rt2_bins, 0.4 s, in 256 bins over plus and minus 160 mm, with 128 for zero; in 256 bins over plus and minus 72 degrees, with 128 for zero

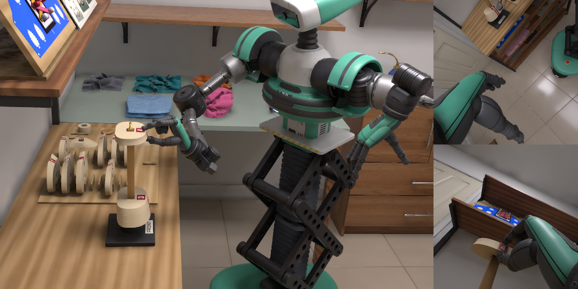R 619 -56 320, 93 -36 3, -3 1 100, 5, tips 15 32 124, 16 59 126, 6 44 63, -10 43 56, -22 42 51. L 338 494 362, -23 27 -93, -60 72 36, 96, tips 15 12 123, 21 -106 124, 4 -106 125, -13 -107 122, -28 -104 102. Base. Camera 1418 1063 910, -63 -66 -41, -74 67 6

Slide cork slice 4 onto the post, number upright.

0 128 128 128 128 128 128 230 127 122 129 127 134 129 128 128 128 128 127 128 128 128 128 128 128 128 128 128 128 0 128 128 128 128 128 128 128 128 128 128 128 128 128 128 128 128 128 128
